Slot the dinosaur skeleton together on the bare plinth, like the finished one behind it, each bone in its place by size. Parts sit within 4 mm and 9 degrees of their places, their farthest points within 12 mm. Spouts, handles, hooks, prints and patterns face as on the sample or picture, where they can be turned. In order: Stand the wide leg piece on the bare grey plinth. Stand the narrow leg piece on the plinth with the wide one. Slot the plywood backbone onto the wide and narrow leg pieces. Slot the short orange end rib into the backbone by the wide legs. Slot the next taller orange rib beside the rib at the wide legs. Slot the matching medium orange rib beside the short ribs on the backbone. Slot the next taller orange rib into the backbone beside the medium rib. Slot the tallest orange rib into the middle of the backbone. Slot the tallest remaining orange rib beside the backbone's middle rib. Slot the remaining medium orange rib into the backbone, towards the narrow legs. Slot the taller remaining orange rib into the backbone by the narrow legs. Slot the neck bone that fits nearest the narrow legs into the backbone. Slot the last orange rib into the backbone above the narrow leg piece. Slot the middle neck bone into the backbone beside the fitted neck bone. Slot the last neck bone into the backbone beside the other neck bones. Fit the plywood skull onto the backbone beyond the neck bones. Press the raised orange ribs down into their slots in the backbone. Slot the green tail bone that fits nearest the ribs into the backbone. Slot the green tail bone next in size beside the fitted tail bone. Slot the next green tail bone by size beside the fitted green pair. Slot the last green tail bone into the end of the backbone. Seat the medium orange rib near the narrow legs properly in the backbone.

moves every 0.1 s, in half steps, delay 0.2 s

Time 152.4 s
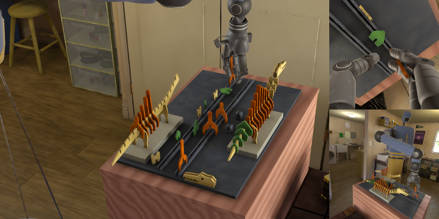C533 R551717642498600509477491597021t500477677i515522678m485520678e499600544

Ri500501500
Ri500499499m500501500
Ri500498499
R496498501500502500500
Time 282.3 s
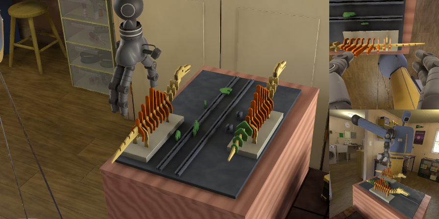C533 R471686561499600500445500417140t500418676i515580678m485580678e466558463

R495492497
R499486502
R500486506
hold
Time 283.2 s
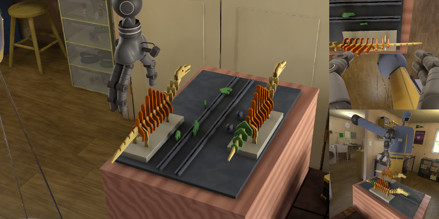C533 R471683561499600499445499417140t500418676i515580678m485580678e465557462

R529498513502500508500t500510500i500491500m500491500
R545496521506500513500t500512500i500488500m500488500e506502507
R569500531507500519500t500510500i500488500m500488500e517502516
R587504538511502524500t500506500i500488500m500488500e526504532
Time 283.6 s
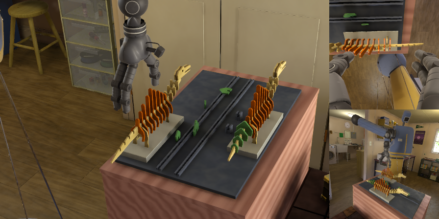C533 R475684563494600501445498417128t500424677i515575678m485575678e467557464

R599516541512502528500t500504500i500488500m500488500
R601528542512500528500t500505500i500488500m500488500
R594546538511500526500t500507500i500488500m500488500
R578562532510500520500t500508500i500488500m500488500
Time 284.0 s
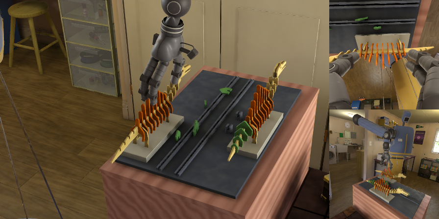C533 R495687571475596508445493417105t500433677i515560678m485560678e476560476

R556572524508502514500t500509500i500488500m500488500e542546561
R538576518505502509500t500509500i500489500m500489500
R520568511503500503500t500509500i500495500m500495500
R505558503t500509500i500496500m500496500
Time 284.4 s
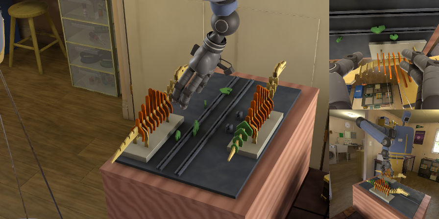C533 R511701578459590515446489416080t500443677i515545678m485545678e486570490

R498538499t500512500
R496524501t500503500i500496500m500496500
R496512501t500510498i500490498m500490498
Rt500502500i500499500m500499500
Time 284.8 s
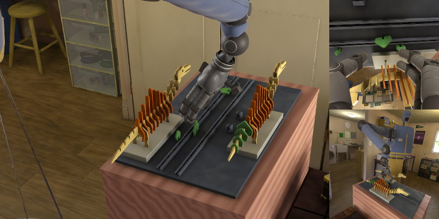C533 R513712579458590515447490416063t500455677i515540678m485540678e488576493

Rt500510498i500495499m500495499
Rt500500501i500505501m500505501
hold
hold
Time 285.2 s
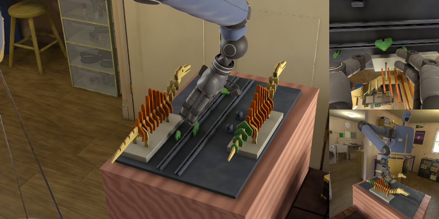C533 R513714579459590515447490416050t500462676i515535677m485535677e487576493

hold
R499500502
R499504502
R499512502
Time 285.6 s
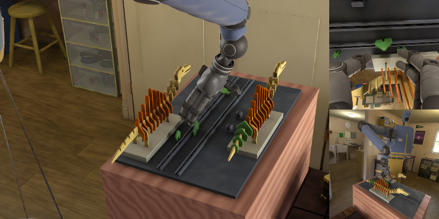C533 R513714579459590515447490416057t500460677i515539678m485539678e488576493

R496518501
R496524501
R496528501
R498526501
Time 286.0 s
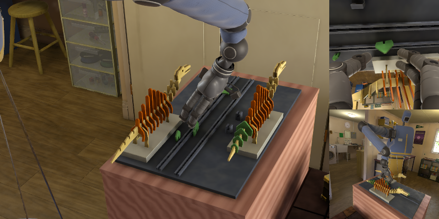C533 R513717579459590515447490416057t500459677i515539678m485539678e488579494

R498520501
R498512501
R498506501
hold
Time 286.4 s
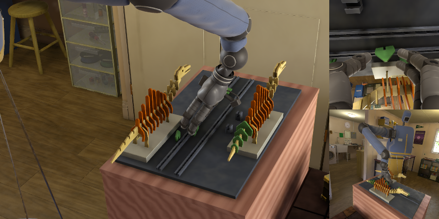C533 R513723579459590515447490416057t500459677i515539678m485539678e489582496

hold
Rt500504500i500496500m500496500
Rt500512500i500488500m500488500
Rt500508500i500492500m500492500
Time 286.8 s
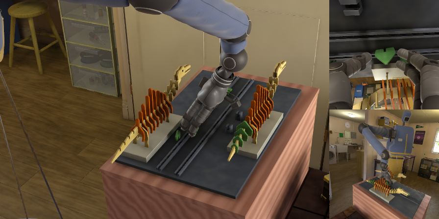C533 R513724579459590516447490416057t500460677i515539678m485539678e489582495

Rt500504499i500497499m500497499
R494498502498500501500t500506498i500496499m500497499
Rt500509497i500493498m500495498
R496498501t500508498m500495499
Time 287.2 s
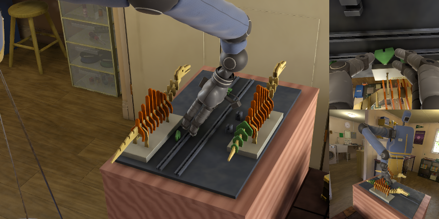C533 R513724579459590516447490416043t500467676i515533678m485531678e489582495

Ri500491498
Rt500507499m500498500
hold
Rm500499500
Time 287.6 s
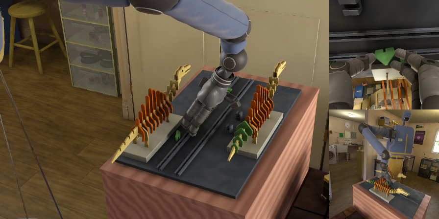C533 R513724579459590515447490416038t500469676i515533678m485525676e489582496

Rt500505499i500493499
Rt500502500i500497500
Rt500499500i500501500m500501500
Rt500498500i500502500m500503500
Rt500496500i500503500m500504500
hold
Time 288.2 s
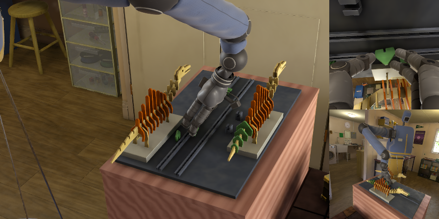C533 R513724579459590515447490416039t500468676i515535678m485525676e489582496

Rm500502500
Ri500498500
Rt500497500
R497500503
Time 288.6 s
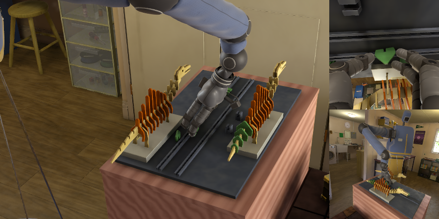C533 R513724579459590515447490416044t500466676i515537678m485529677e489582496

hold
R496500501
Rt500501502i500495500m500499502
Rt500502502i500494500m500498502
